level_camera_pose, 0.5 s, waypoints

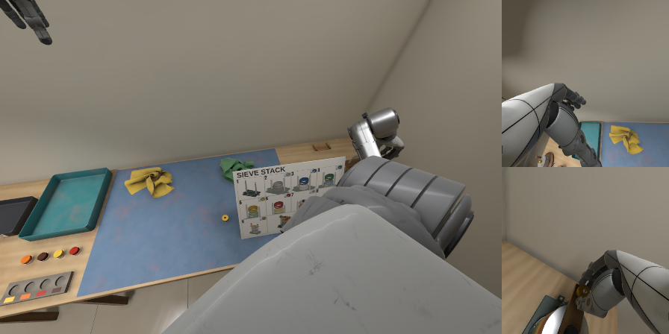R 545 600 533, -1 100 1, 99 1 11, 21, tips 16 32 134, 25 69 135, 6 70 135, -11 65 131. L -396 114 427, 0 100 0, 69 0 -73, 104, tips 9 10 133, 25 -112 135, 6 -113 135, -11 -113 131. Base. Head -43 52. Camera 783, 0 79 62, 100 0 0
R636650383499600501599501511021t500500500i500500500m500500500r500500500 L401528357500600500569500427104t500500500i500500500m500500500r500500500 B500500500 E500500

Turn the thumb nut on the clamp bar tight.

R637649383500600499582500557027t500497500i500503500m500503500r500503500 L401528356500600500569500427104
